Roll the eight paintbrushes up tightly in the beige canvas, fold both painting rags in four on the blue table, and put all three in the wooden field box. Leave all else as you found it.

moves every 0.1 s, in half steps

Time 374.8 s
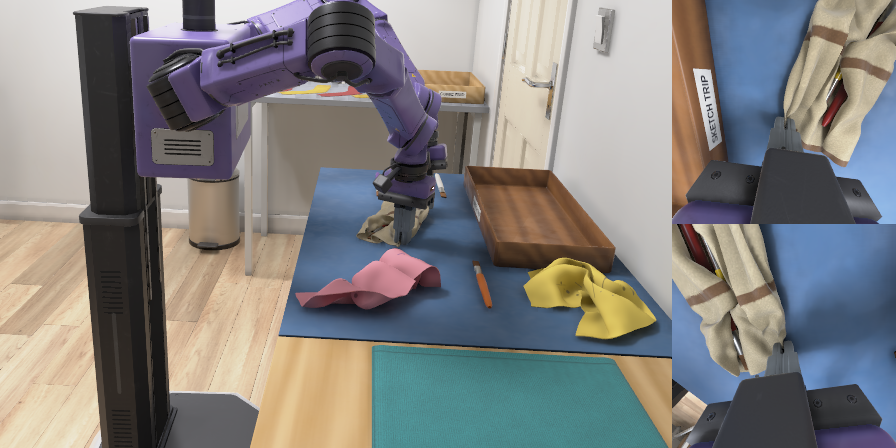C519 R535618572500600507590503456004e502520505 L553616617514598485404517521003e503514679

R500502500500500500497
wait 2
R500502500500500500504
L500498500
R502498499502498499500 L499494498
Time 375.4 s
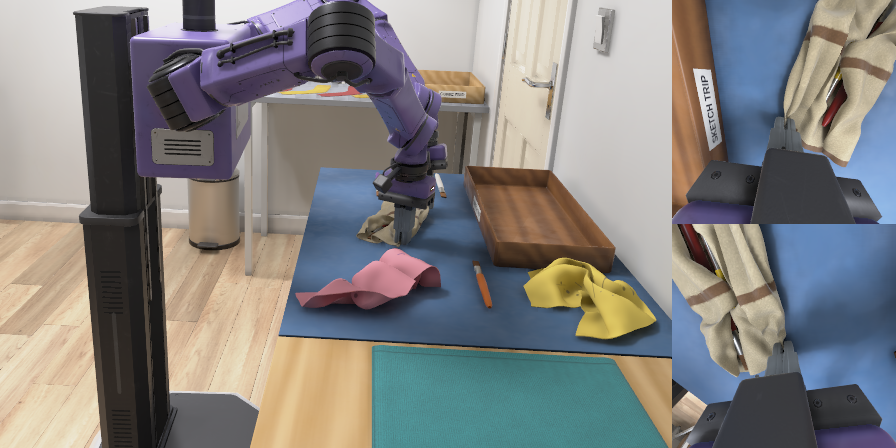C519 R535618572500600507590503456003e502520505 L553616617514598485404517521003e503514679

R502490499502496499500 L497488500498498501500
R503478497503492497500 L496480501497498503500
R503466497504490499500e486496478 L493470504495496504500e490494522
R503458497506488498500e482496473 L490462504497496505500e487492525
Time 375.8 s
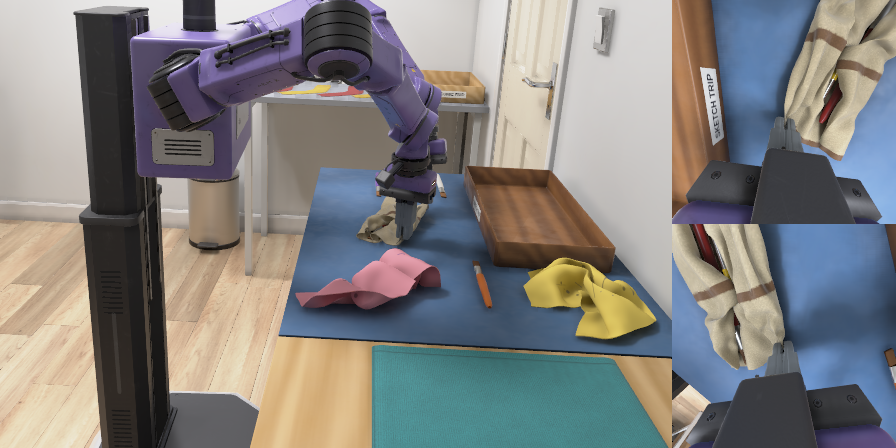C519 R536615572501600509592503460003e500519503 L552612617512598484403516519003e502513681

R503454497506488498500e481496472 L490456504497496505500
R503452495506486498500 L489456502495496507500
R503452495506486498500 L490454504495494507500
R506450495507486496500 L490454504495494507500
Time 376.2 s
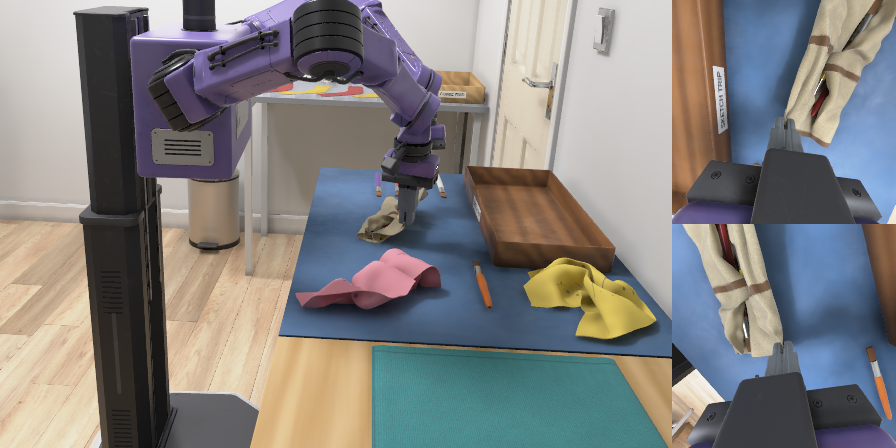C519 R536608571501599512594503467003e497518499 L550605617510598482402513517003e499511685

R505450496509486498500 L490454504495494507500
R505452496507486499500 L488454505495496507500
R505452496507486499500 L489454502495496507500
R505452496506486498500 L490454504495494507500
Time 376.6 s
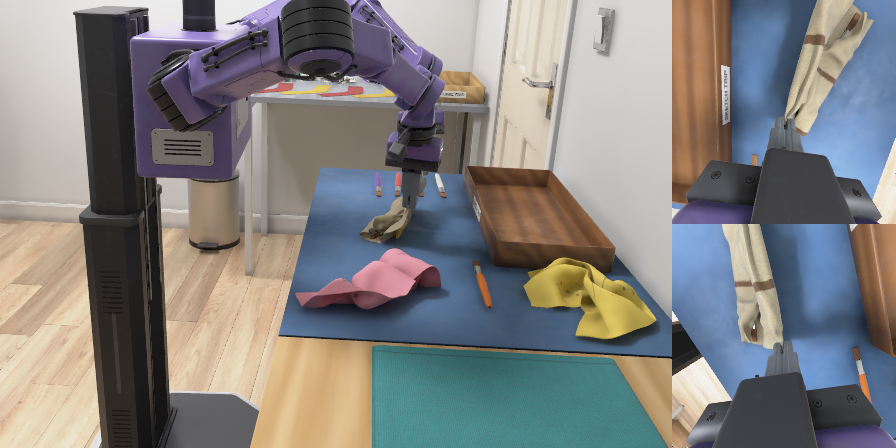C519 R537598570501598517597503476003e493517495 L548597618507598479401510513003e496508688

R505450496507486496500 L490454504495494507500
R503450495507486496500 L488456505495494507500
R503450495507484496500e483502480 L488454505495494507500
R505452496506484498500e487506482 L490454504495494507500
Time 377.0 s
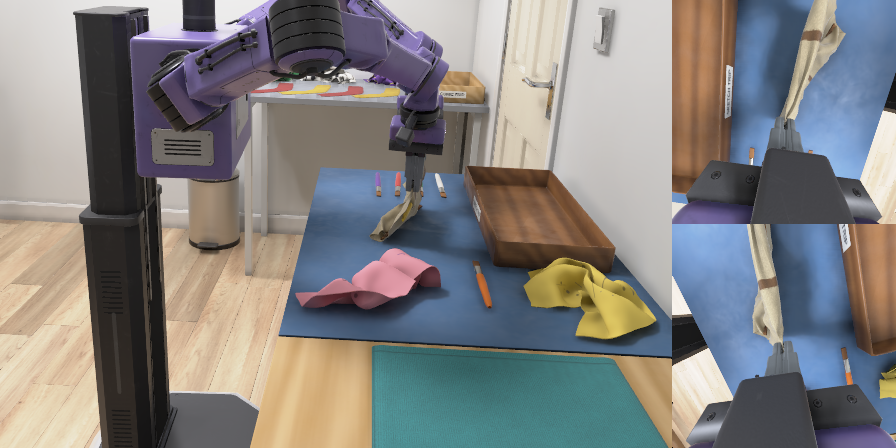C519 R538590569502598522599502484003e490516492 L546589619504597476401506509003e493506691

R505452496506486498500e487502485 L490454504495494507500
R506452495506486498500 L490456504495496507500
R505452496506486498500 L490458504495496507500
R505458496506488498500 L490460504495496507500
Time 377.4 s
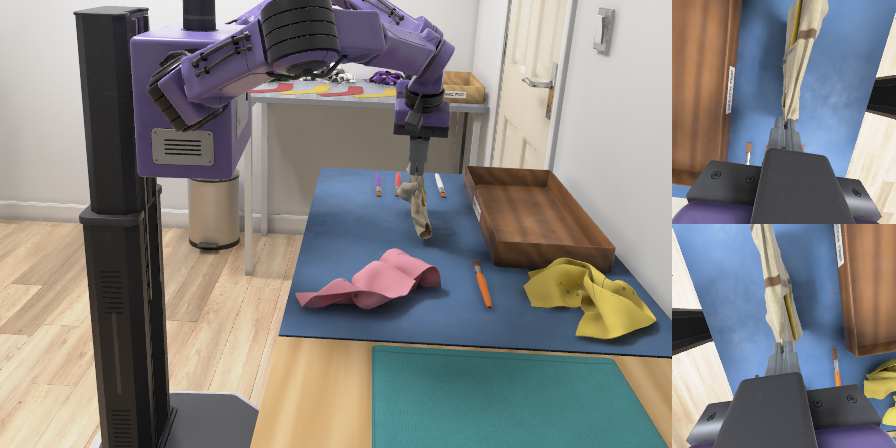C519 R539582569501597525600501492003e488516489 L545581619501596474400503506003e490504693

R502466496504490499500 L491468502497496505500
R502476499504494499500 L496478501
R502486499503496500500 L498488501
L498494501
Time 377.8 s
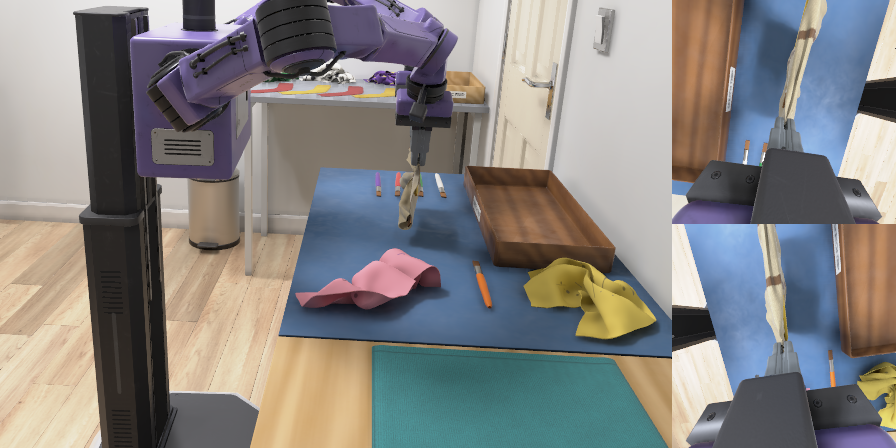C519 R539578569501596528600500496003e487515488 L544578619500596472400501505003e489503694

hold
hold
hold
hold
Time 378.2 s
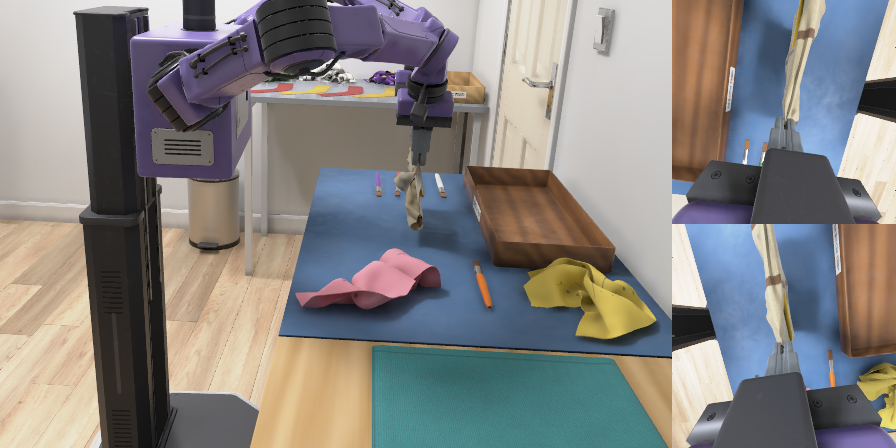C519 R539578569501596528600500496003e487515488 L544577619500596472400501505003e489502694

hold
hold
hold
hold
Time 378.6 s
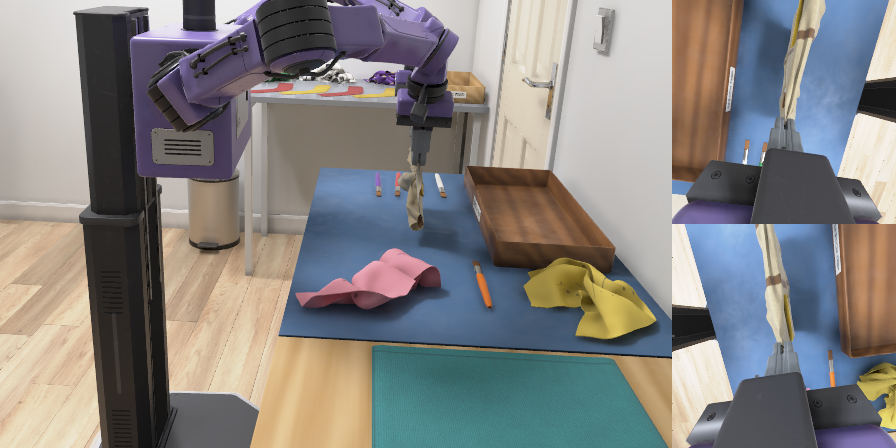C519 R539578569501596528600500496003e487515488 L544578619500596472400501505003e489502694

hold
hold
hold
hold
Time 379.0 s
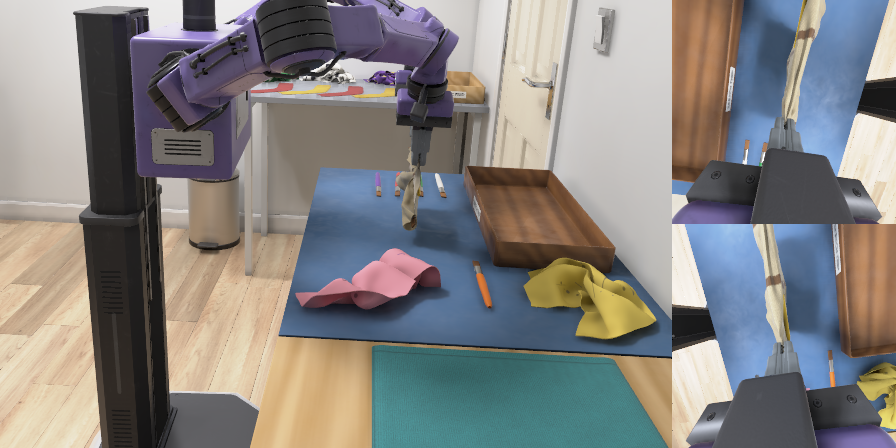C519 R539578569501596528600500496003e487515488 L544578619500596472400501505003e489502694

hold
hold
hold
hold
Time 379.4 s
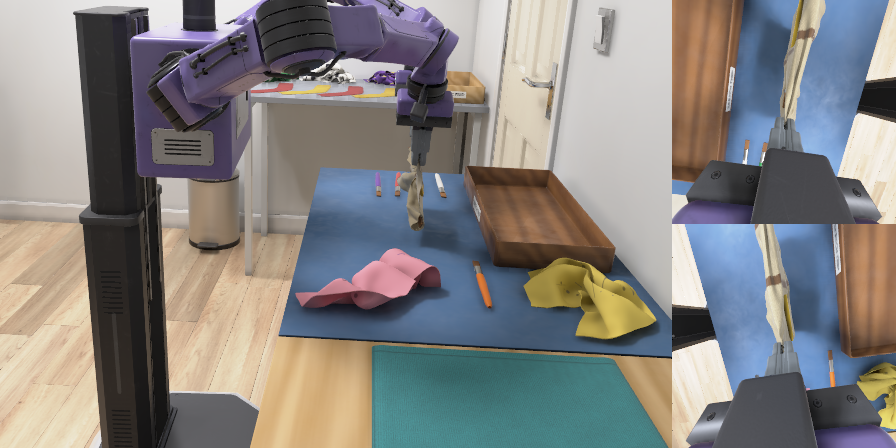C519 R539578569501596528600500496003e487515488 L544578619500596472400501505003e489502694

hold
hold
hold
hold
